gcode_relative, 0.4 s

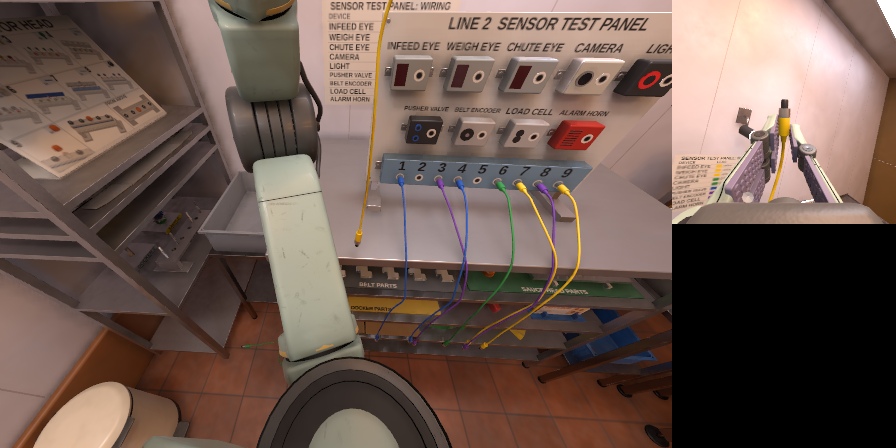R 579 -24 1613, 88 -34 33, -42 -88 23, 13. Base. Head 10 45. Camera 236 14 1314, 70 12 -71, 17 -99 0

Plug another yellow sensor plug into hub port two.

G91 G1 X0.0 Y0.0 Z0.0 A0.0 B0.0 C0.0 S0.0
M100 (base) -76.4 20.8 -8.0
